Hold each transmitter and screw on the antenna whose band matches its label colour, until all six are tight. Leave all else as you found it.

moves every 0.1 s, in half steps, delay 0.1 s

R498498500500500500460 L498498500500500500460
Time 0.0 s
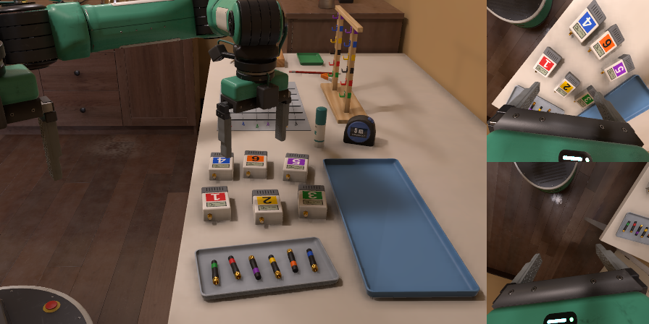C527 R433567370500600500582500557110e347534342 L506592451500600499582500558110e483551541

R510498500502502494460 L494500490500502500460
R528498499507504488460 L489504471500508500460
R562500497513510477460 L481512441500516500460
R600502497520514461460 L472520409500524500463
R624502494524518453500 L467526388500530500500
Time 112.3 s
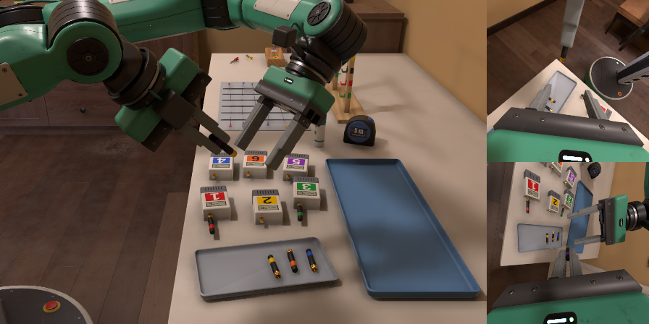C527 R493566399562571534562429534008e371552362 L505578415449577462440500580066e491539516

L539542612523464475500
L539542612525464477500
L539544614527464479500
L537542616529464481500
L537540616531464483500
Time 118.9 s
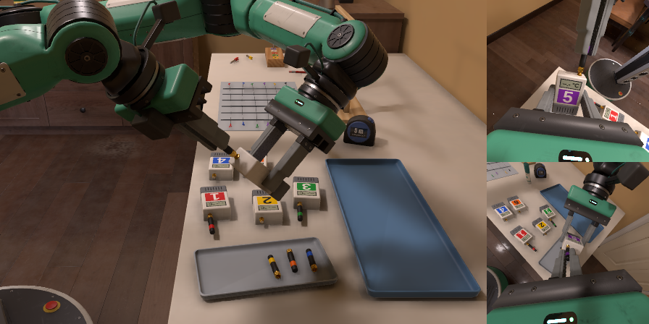C527 R493566398562571534570469436008e371552362 L505580401438571466452500588049e492539501

R498500502570578537500
R498500502570578539500
R498498502568578539500
R496498502568578539500
R496500502570578539500 L496496500498500500500
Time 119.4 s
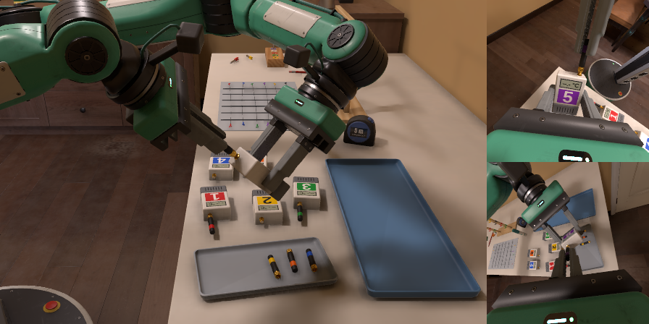C527 R493566398562571534503540409008e370552362 L505580401438571466452500588049e492539501

R496500502570578537500
R498498504570578537500e508508508
R498498504570578539500
R498498504570578539500
R496498504570578537500
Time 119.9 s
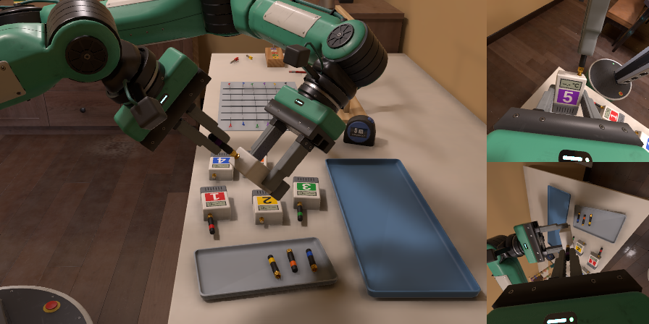C527 R493566398562571533433570476008e371552362 L505580401438571466452500588049e492539501

R496498502570578537500
R496498502572576537500 L496496500
R498498504572578537500
R498498504570578537500
R498498502564572535500
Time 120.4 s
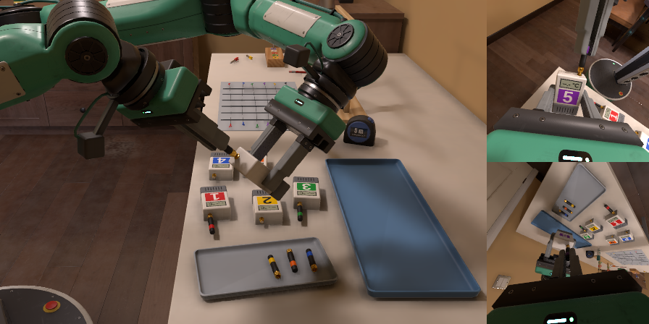C527 R493566398562571533433526569008e370552362 L505580401438571466452500588049e492539501

R498498502541544522500
hold
R498498502502502500500
hold
hold
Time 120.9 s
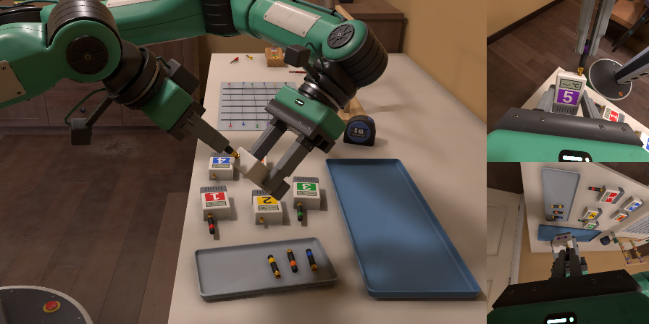C527 R493566398562571533453499588008e371551362 L505580401438571466452500588049e492539501

R498498502500498498510
R498498502500498498508
hold
R496498500500500500500
R496498500496494498500
R496496500469464483500
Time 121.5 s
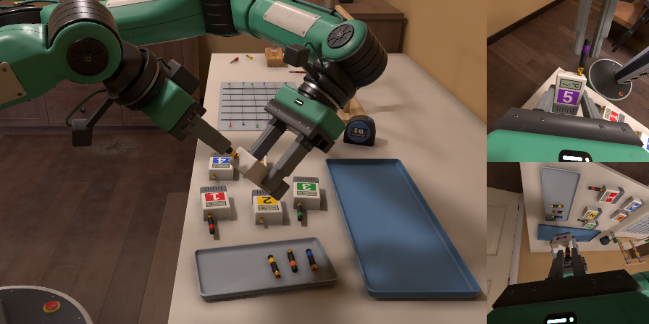C527 R493566399562571534453499588016e371552362 L504580401438571466452500588049e492539501

R496496502441434467500
R496498502430420461500
R496498500428418459500
R496498500428418459500
R496496500428418459500
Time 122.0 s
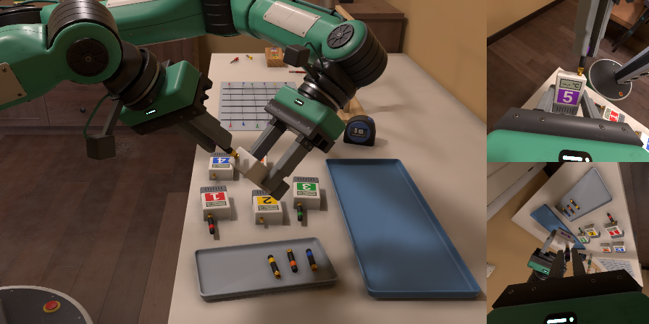C527 R493566399562571534422551536016e371552362 L505580401438571466452500588049e492539501

R496496502428418461500
R498498502426418461500
R498498502426418459500
R496498500428418459500
R496498500428418459500
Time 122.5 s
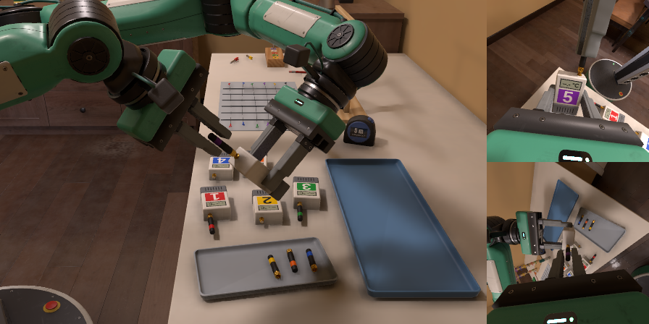C527 R493566399562571534459566437016e371552362 L505580401438571466452500588049e492539501

R496498500428418461500
R496498500428418461500
R496496502428418459500
R496496502428418459500
R496498500428418461500
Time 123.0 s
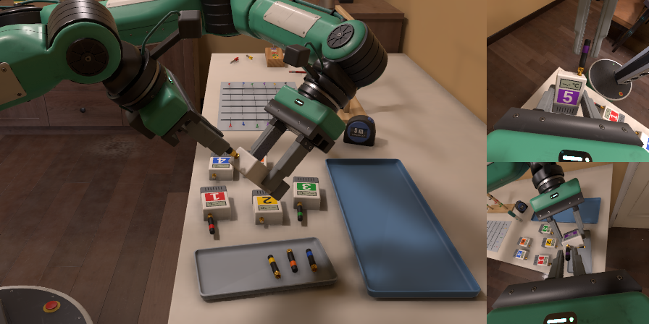C527 R493566399562571534542506410016e370552362 L505580401438571466452500588049e492539501

R498498500428418461500
R498498502428416459500
R496498502428418459500
R496496500428418461500
R496496500426418461500
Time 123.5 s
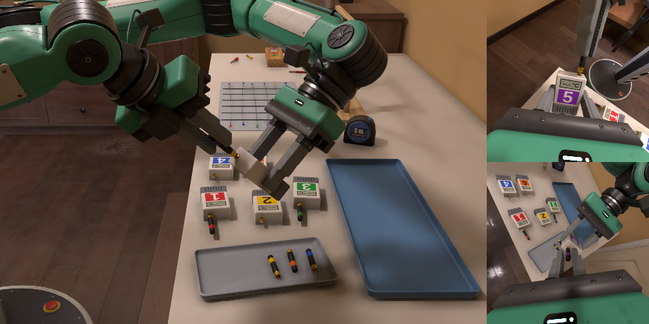C527 R493566399562570534578439484016e370552362 L505580401438571466452500588049e492539501

R496498502426418459500
R496498500428418459500
R496498500434424463484
R496498500459452478500
R498498502484484493500
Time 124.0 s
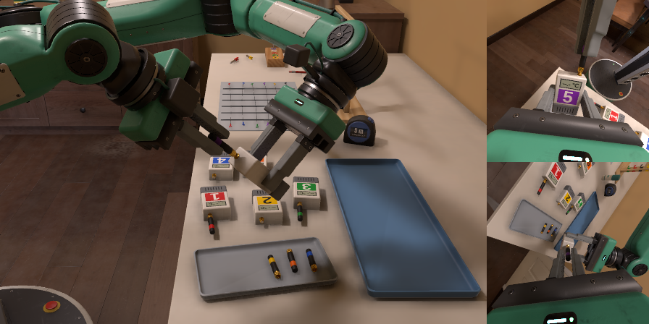C527 R493566398562570534527440575009e370552362 L504580401438571466452500588049e492539501

hold
R496498502506506502500
R496498500533536516500
R496498500559566531500
R496498502570578539500e506510508
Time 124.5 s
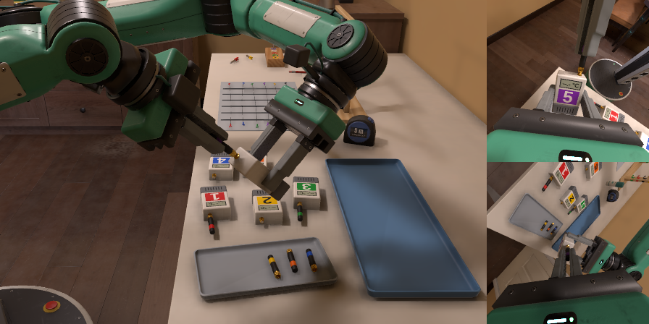C527 R493566398562571534532438572008e370552362 L505580401438571466452500588049e492539501

R498498502572582539500
R498498502572582539500
R496498502574582539500
R496498502574582539500
R496498502572582539500
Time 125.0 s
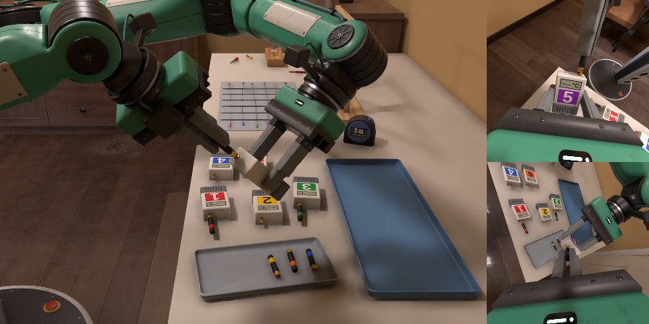C527 R493566398562571534578442478008e371553362 L505580401438571466452500588049e492539501

R496498502572582539500
R496498502574582539500
R496498502574582539500
R496498502572582539500
R496498502572580539500
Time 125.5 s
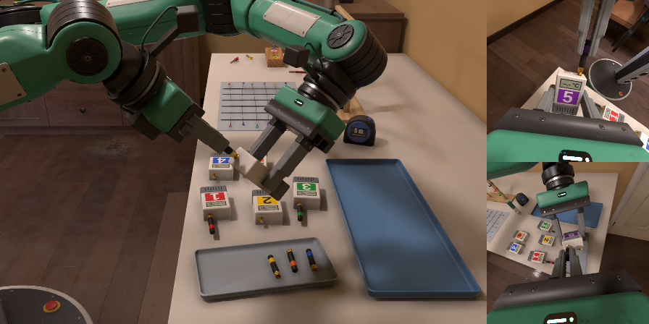C527 R493566398562571534537511408008e371552362 L504580401438571466452500588049e492539501

R496498502574580539500
R496498502574582539500
R496498502572582539500
R496498502572582539500
R498498502574582539500
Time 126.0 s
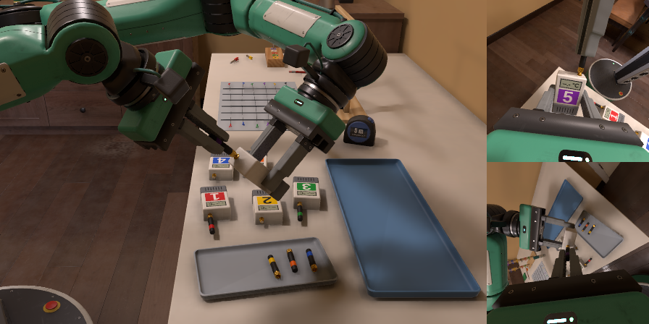C527 R493566398562571533454568442008e370552362 L504580401438571466452500588049e492539501

R498498502574582539500
R496496502574582539500
R496496502574580539500
R496498502574580539500e510506508
R498498502574582539500
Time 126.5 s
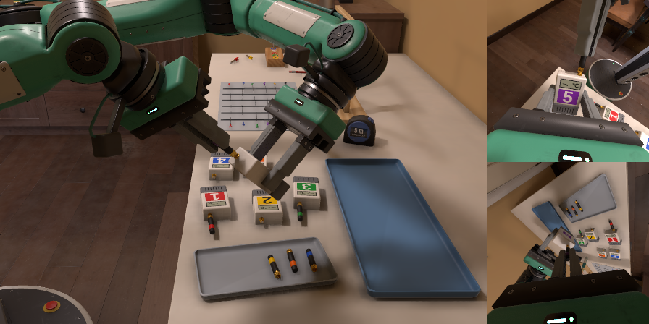C527 R493566398562571534423548542008e370551362 L505580401438571466452500588049e492539501

R498498502568576537510
R496498502543546522508
hold
R496496500502502500500
R496496500494494498500
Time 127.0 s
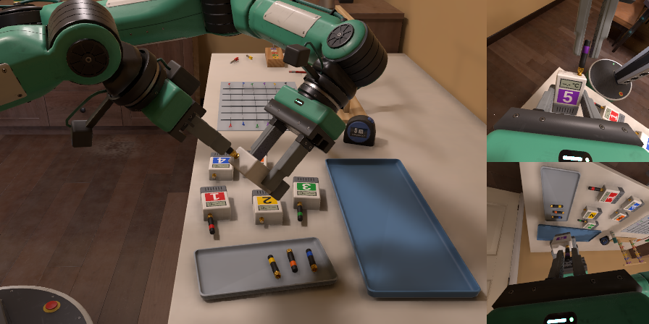C527 R493566399562571534453499588016e371552362 L504580401438571466452500588049e492539501

R496498500469464483500
R498498500441434467500
R496498500430420461500
R496496502428418461500
R496496502428418459500
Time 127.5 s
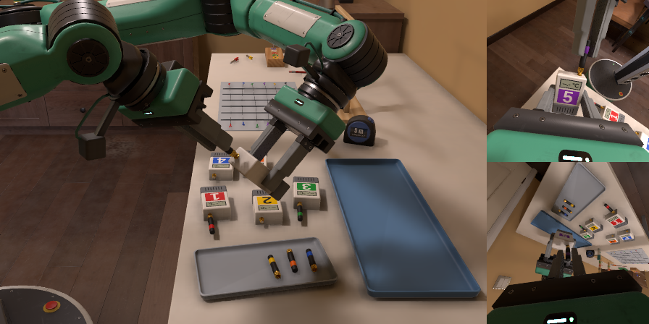C527 R493566399562571534426539554016e371552362 L505580401438571466452500588049e492539501

R496498502428418459500
R496498500426418459500
R498498500426418461500
R498498500428418461500
R496498502428418459500
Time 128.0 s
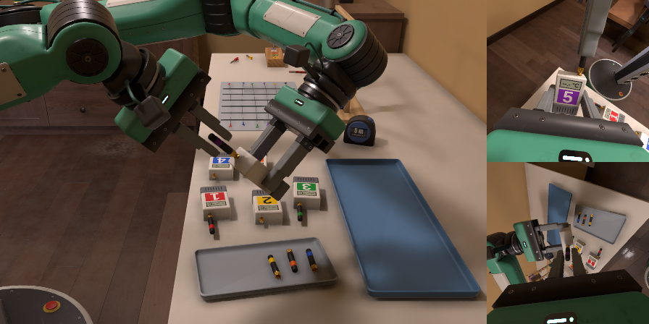C527 R493566398562571534445570454016e371552362 L504580401438571466452500588049e492539501

R496498502428418459500
R496496500428418461500
R496496500428418461500
R496498502428418459500
R496498502428418459500
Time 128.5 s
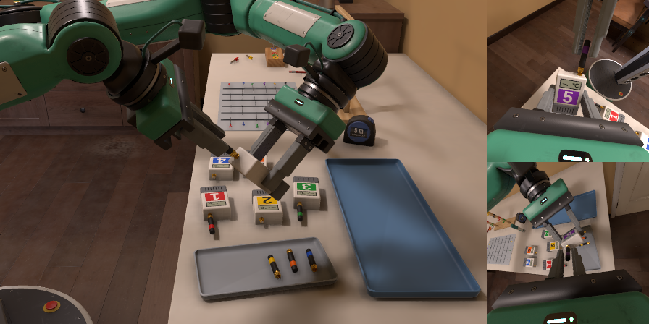C527 R493566399562571534526522406016e371552362 L505580401438571466452500588049e492539501

R496498500428418461500
R498496500428418461500
R498496502428418459500
R496498502428416459500
R496498500426416461500
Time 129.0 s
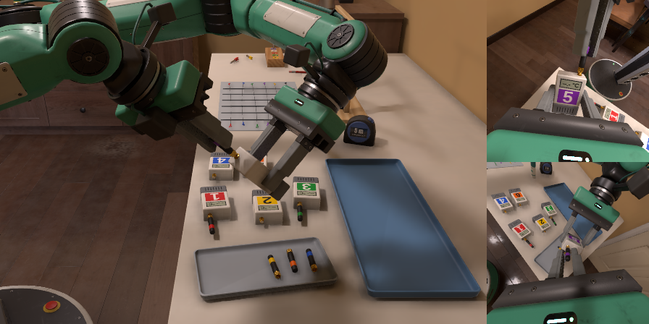C527 R493566399562571534578449464016e371552362 L505580401438571466452500588049e492539501

R496498500426418461500
R496498502428418459500
R496498500428418459500
R496498500434424463500
R496498502459454478500
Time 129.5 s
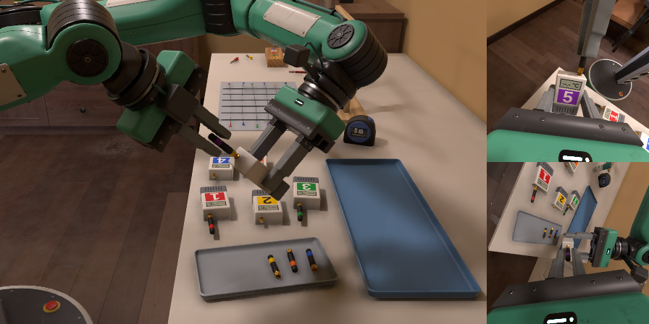C527 R493566399562570534541434563016e370552362 L505580401438571466452500588049e492539501

R498496502484484493500
hold
hold
R496498500502500500484
hold
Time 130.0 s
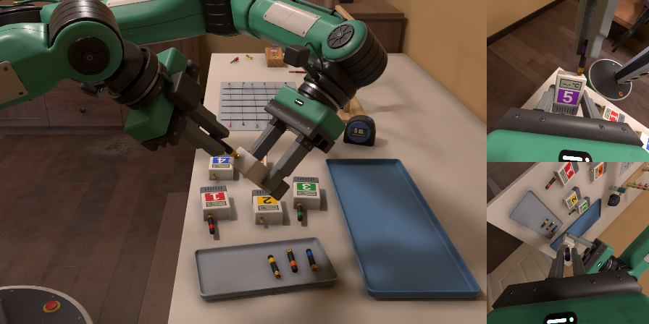C527 R493566399562571534519445581016e371552362 L505580401438571466452500588049e492539501

hold
hold
R496498502504506502500
R496498502531536515500e504510504
R496498502559566531500
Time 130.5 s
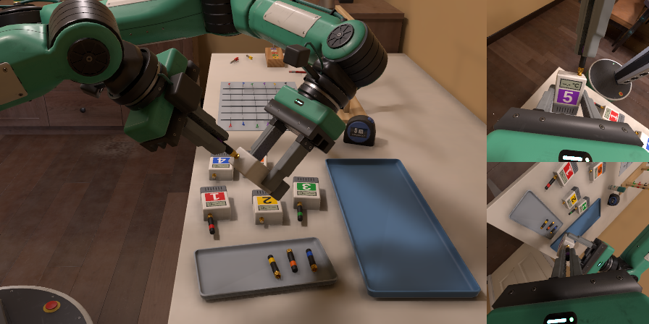C527 R493566399562571534521443580008e371552362 L505580401438571466452500588049e492539501

R496498500570578537500
R496498502572582539500
R496498502572582539500
R496498502574582539500
R496498502574582539500
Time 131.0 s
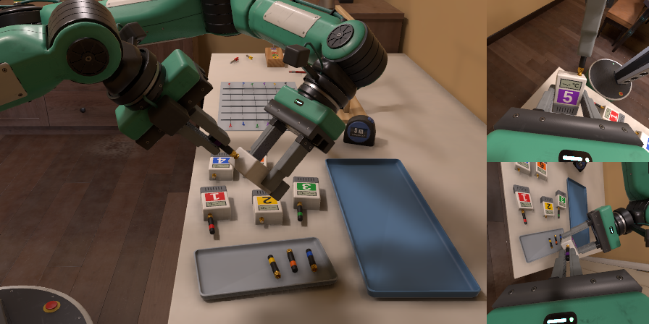C527 R493566399562571534575434499008e371552362 L504580401438571466452500588049e492539501

R496498502572582539500
R496496502572582539500
R496496502574582539500
R496498502574582539500
R496498502572582539500
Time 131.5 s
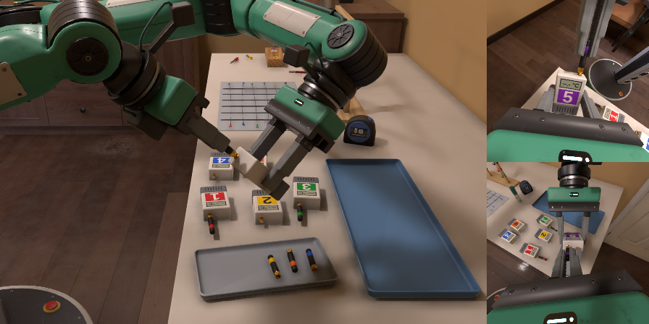C527 R493566399562571534551495414008e371552362 L504580401438571466452500588049e492539501

R496498502572582539500
R496496502574582539500e510506508
R496496502574580539500
R498498502574580539500
R496498502574582539500
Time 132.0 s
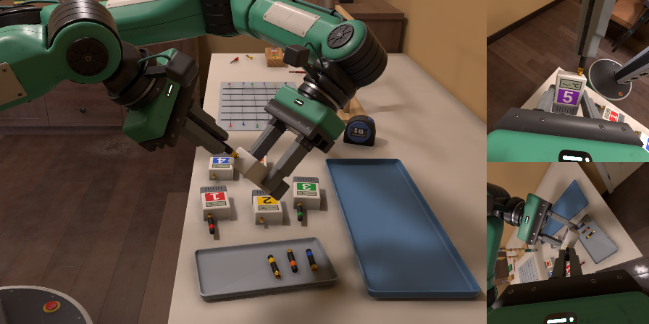C527 R493566399562571534469561427008e371552362 L504580401438571466452500588049e492539501

R496498502574582539500
R496498502574580539500
R496496502574580539500
R496496502574582539500
R496498502572582539500
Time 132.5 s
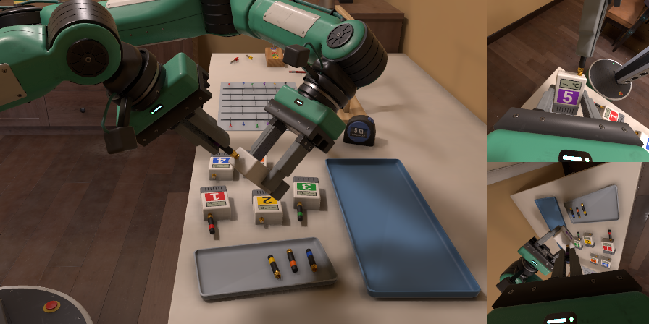C527 R493566399562571534422558523008e371552362 L504580401438571466452500588049e492539501

R496498502574582539500
R496498500568576537510e508510508
R496498500543546524508
hold
R496498502
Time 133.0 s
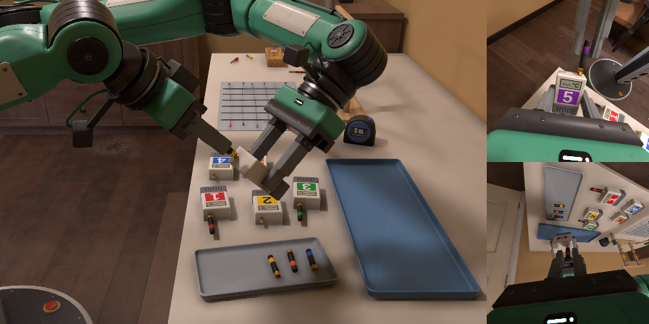C527 R493566399562571534452500588016e371552362 L504580401438571466452500588049e492539501

R496496502494494496500
R496496502469464483500
R498498500441434467500
R498498500430420461500
R496498500428418461500
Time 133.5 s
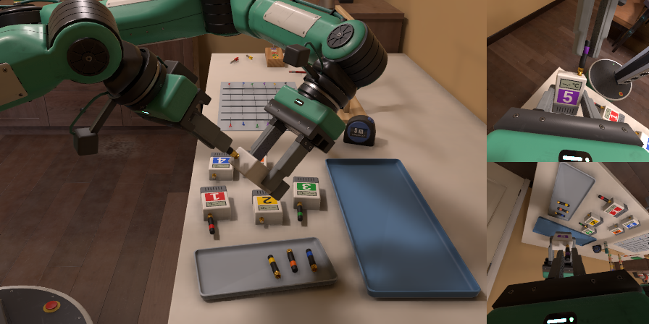C527 R493566399562571534433525570016e371552362 L504580401438571466452500588049e492539501

R496498502428418461500
R496498502428418459500
R496498500428418459500
R496498500428418459500
R496496502428418459500
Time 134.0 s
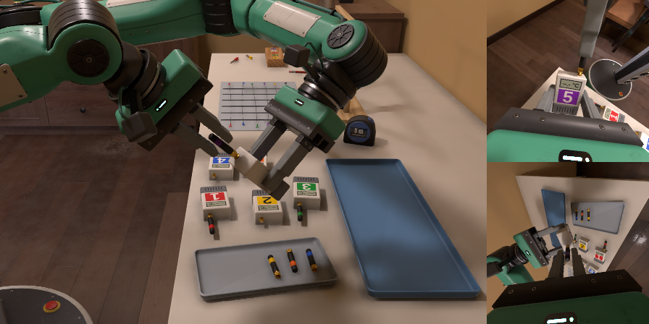C527 R493566399562571534434570474016e371552362 L505580401438571466452500588049e492539501

R496496502426418461500
R498498500426418461500
R498498500428418459500
R496498500428418459500
R496498500428418461500
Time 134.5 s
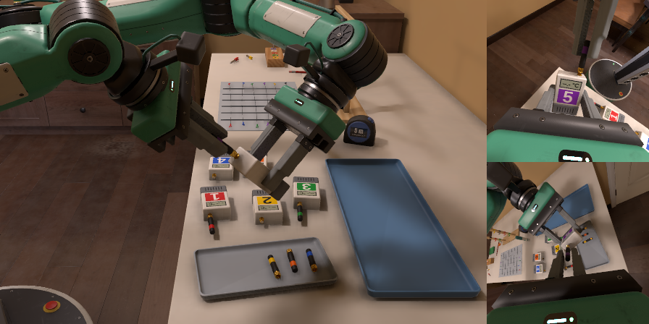C527 R494566399562571534510536407016e371552362 L505580401438571466452500588049e492539501

R496496502428418461500
R496496502428418459500
R496498500428416459500
R496498500428418461500
R498498502428418461500
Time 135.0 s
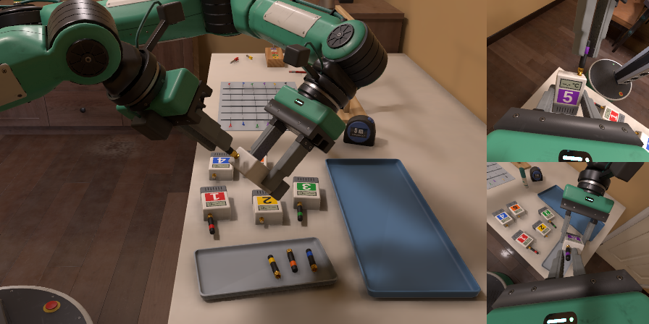C527 R493566399562571534574461446016e371552362 L504580401438571466452500588049e492539501

R498498502428418461500
R496498502428418459500
R496496500426418459500
R496496500426418461500
R496498502432424463484
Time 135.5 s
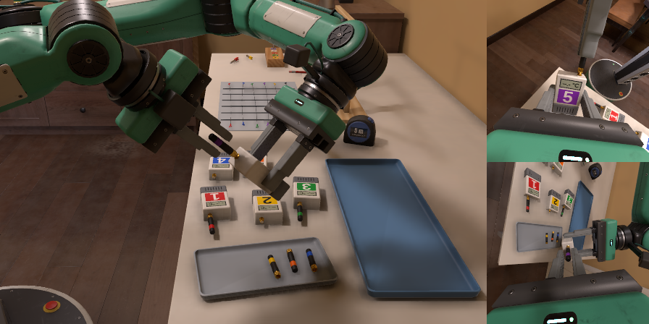C527 R493566399562571534555430546016e371552362 L505580401438571466452500588049e492539501

R496498502459452476500
hold
R496498500498498500500
hold
hold
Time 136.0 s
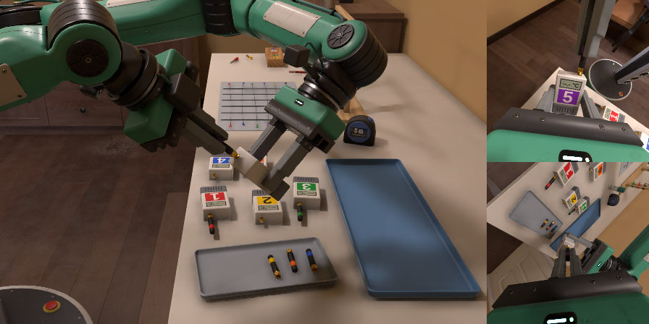C527 R493566399562571534519444581008e371552362 L505580401438571466452500588049e492539501

R498496502506506502500
R498496500531534515500
R496498500559566531500
R496498500570580539500e508508508
R496498502572582539500
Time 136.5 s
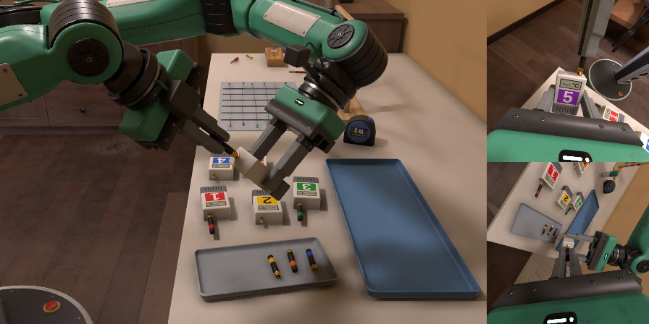C527 R493566399562571534546432557008e371552362 L505580401438571466452500588049e492539501

R498498502572582539500
R496498500574582539500
R496498502574582539500
R496498502572582539500
R496498502572582539500
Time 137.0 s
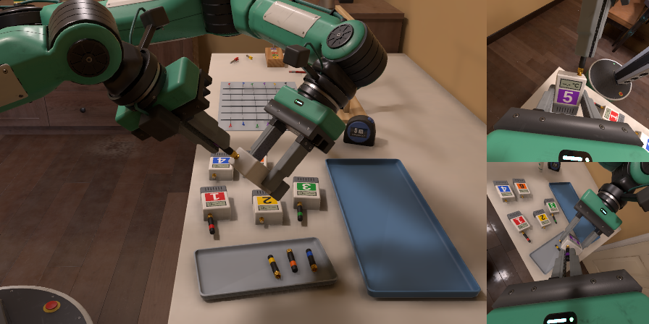C527 R493566399562571534577453458008e371553362 L504580401438571466452500588049e492539501

R496498502574582539500
R496498502574582539500
R496498502572582539500
R496498502572582539500
R496498502574582539500
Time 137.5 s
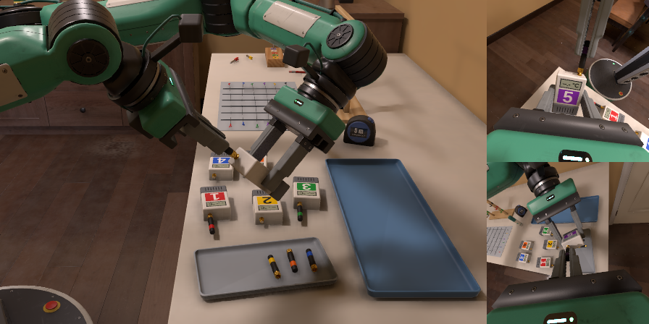C527 R493566399562571534521526406008e371552362 L504580401438571466452500588049e492539501

R496498502574580539500
R496498502572580539500
R496496502572582541500
R496496502574582539500
R496498502574582539500
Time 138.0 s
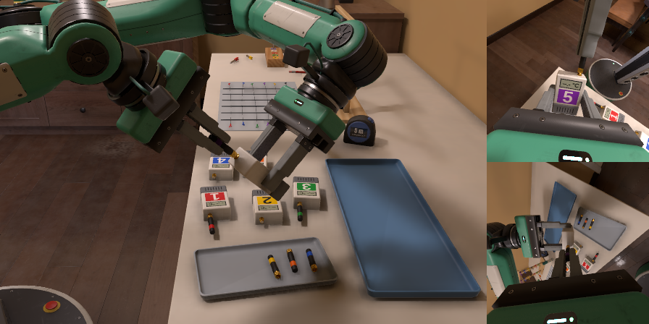C527 R493566398562571533441570461008e371552362 L504580401438571466452500588049e492539501

R496498502574580539500e508512508
R496496502574580539500
R496498502574582539500
R496498502574582539500
R496498502568576537500
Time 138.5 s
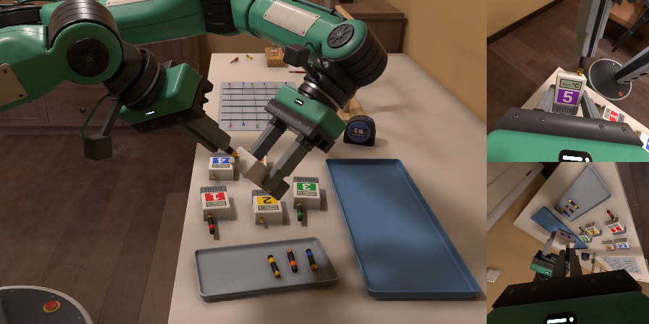C527 R493566399562571533428535560008e371553362 L505580401438571466452500588049e492539501

R496498502541546522500
R498498502514514507500
hold
hold
hold
